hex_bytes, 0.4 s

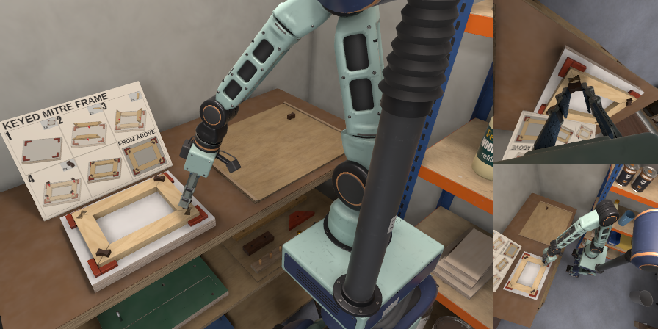R -180 623 705, -38 92 5, -13 0 -99, 29. Base. Camera 732, -2 60 80, 100 4 0

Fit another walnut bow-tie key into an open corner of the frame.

834801874800800800DCB800800800
